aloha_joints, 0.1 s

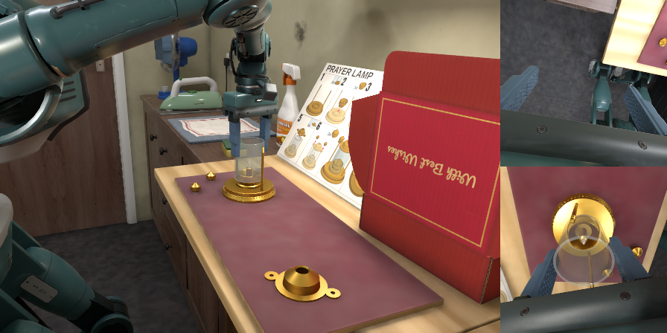R joints 111 9 -116 83 -65 72 -40, 476 -11 113, -1 -1 -100, -96 -27 1, 64. L joints 116 70 -84 113 -69 113 -132, 359 322 280, 0 0 -100, 0 -100 0, 110. Torso joints 351. Base. Camera 169 -777 363, 35 87 -33, 93 -37 2
[2.016, 1.219, -1.469, 1.974, -1.203, 1.977, -2.300, 1.00, 1.938, 0.164, -2.029, 1.457, -1.135, 1.260, -0.705, 0.59, 0.351, 0.000, 0.000, 0.000]

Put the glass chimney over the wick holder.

[2.016, 1.219, -1.469, 1.974, -1.203, 1.977, -2.300, 1.00, 1.916, 0.162, -2.040, 1.460, -1.154, 1.237, -0.698, 0.55, 0.351, 0.000, 0.000, 0.000]
